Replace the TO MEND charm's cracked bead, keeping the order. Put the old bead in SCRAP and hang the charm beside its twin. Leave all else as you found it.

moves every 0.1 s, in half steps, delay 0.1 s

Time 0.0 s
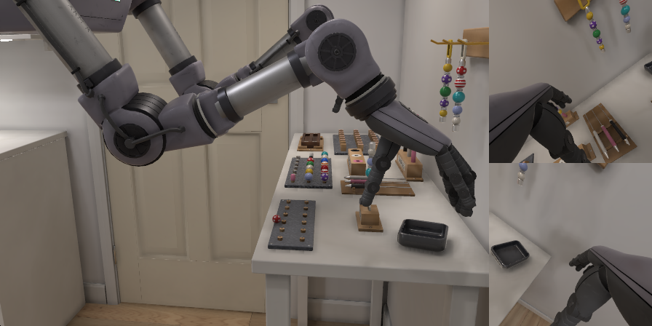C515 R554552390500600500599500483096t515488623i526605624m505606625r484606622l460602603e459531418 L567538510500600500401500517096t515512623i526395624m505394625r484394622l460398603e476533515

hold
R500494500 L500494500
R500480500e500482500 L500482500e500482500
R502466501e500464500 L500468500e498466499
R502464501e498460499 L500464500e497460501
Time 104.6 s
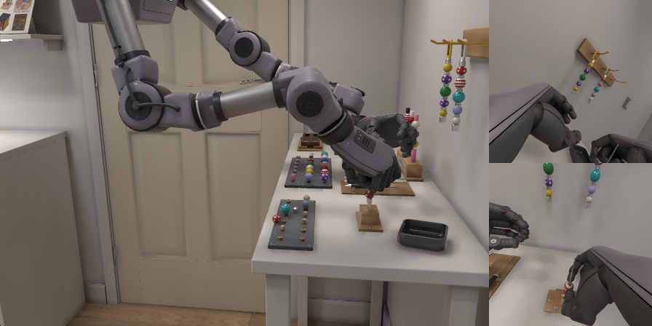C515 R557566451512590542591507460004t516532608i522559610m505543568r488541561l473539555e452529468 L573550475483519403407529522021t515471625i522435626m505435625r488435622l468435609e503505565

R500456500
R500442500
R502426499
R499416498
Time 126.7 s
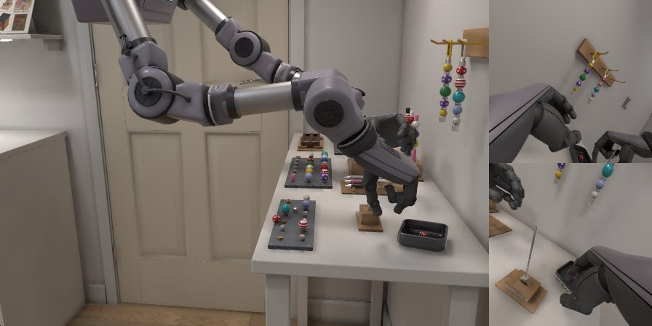C515 R557571432506598518599497485010t515529625i522564625m505543574r489540566l473537559e454525458 L573550475483519403407529522021t515471625i522435626m505435625r488435622l468435609e503505565

R453502513507536496500
R454500510507536496500
R455500512509536495500
R455500512509536495500
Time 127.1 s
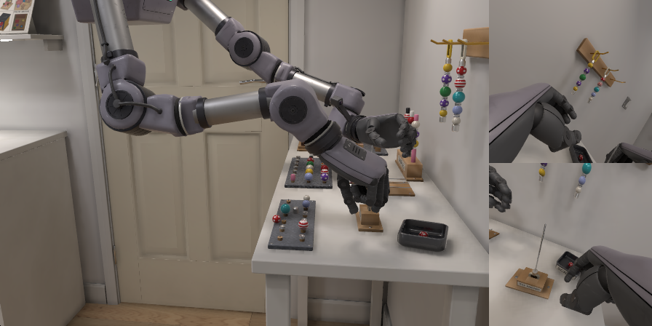C515 R548570434514597520591496459010t515529625i522564625m505543574r489540566l473537559e440530462 L573549475483519403407529522021t515471625i522435626m505435625r488435622l468435609e503505565

R453500513508536498500
R455500512508534498500
R455502512507534496500
R455502512507536496500
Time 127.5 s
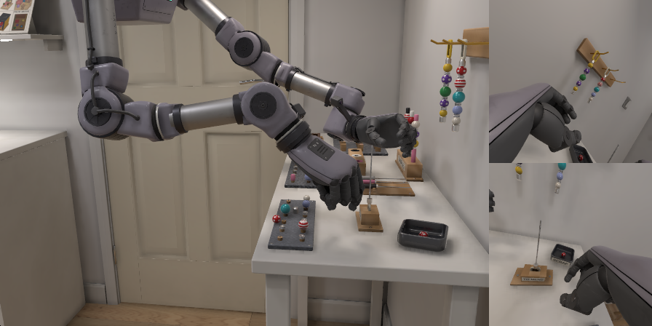C515 R538570437522595522577497437010t515529625i522564625m505543574r489540566l473537559e429533468 L573549475483519403407529522021t515471625i522435626m505435625r488435622l468435609e503505565

R455500512507536496500
R455500514507536496500
R455500512508536498500
R455502514508536498500
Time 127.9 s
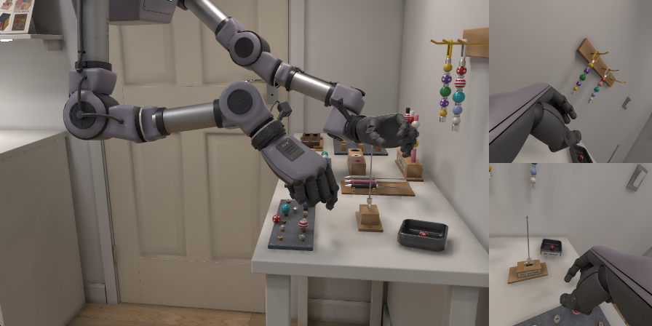C515 R528570440530593520557499418010t515529625i522564625m505543574r489540566l473537559e420534476 L573549475483519403407529522021t515471625i522435626m505435625r488435622l468435609e503505565

R455500512507536496500
R454500515507534496500
R453500513507536496500
R455500514507536496500
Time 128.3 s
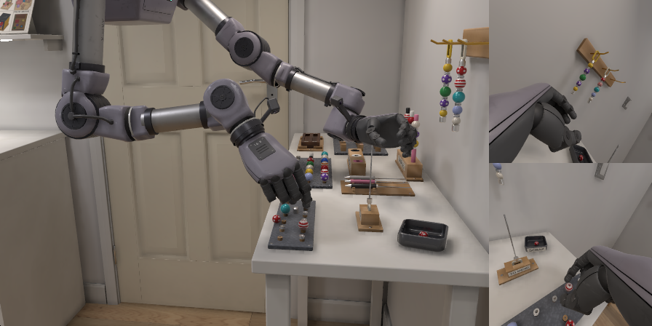C515 R519570443537591516534502406010t515529625i522564625m505543574r489540566l473537559e413534485 L573550475483519403407529522021t515471625i522435626m505435625r488435622l468435609e503505565

R454502515508532498500
R449502515506526499500
R455508512504518498500
R471520513502508499500
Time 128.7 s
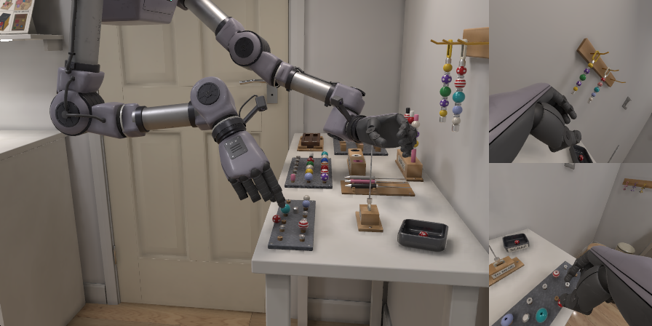C515 R508570446542590511512507401010t515529625i522564625m505543574r489540566l473537559e407533492 L573549475483519403407529522021t515471625i522435626m505435625r488435622l468435609e503505565

R485522510
R495512503
hold
R500500500
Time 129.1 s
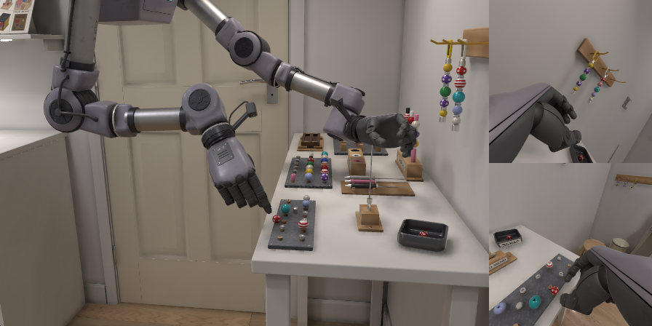C515 R505573447543590511510507401010t515529625i522564625m505543574r489540566l473537559e405532494 L573549475483519403407529522021t515471625i522435626m505435625r488435622l468435609e503505565

hold
R508506503
R521516502
R529524503
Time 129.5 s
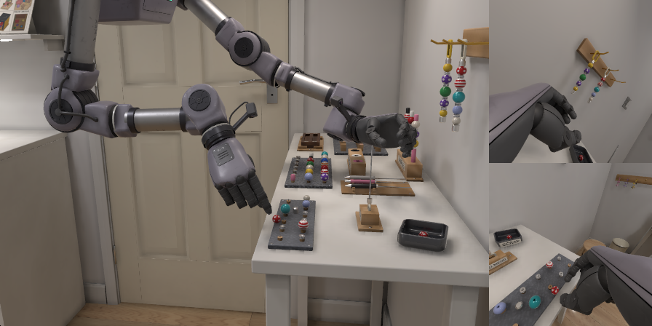C515 R506574447543590511510507401010t515529625i522564625m505543574r489540566l473537559e407533495 L573550475483519403407529522021t515471625i522435626m505435625r488435622l468435609e503505565

R524522503
R513518503
R505512502
R501508502
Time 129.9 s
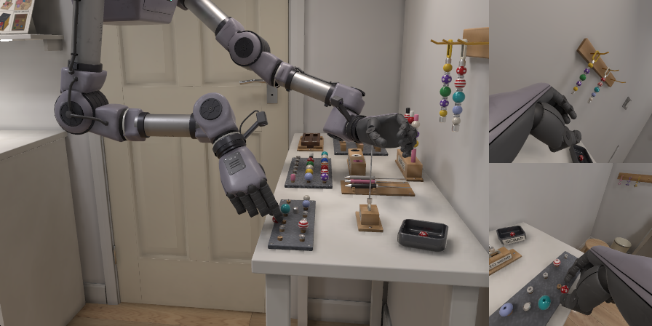C515 R511579448543590511510507401010t515529625i522564625m505543574r489540566l473537559e410534495 L573550475483519403407529522021t515471625i522435626m505435625r488435622l468435609e503505565

hold
hold
Rt500503499i500499500
Rt500507499i499496500
Rt500506500
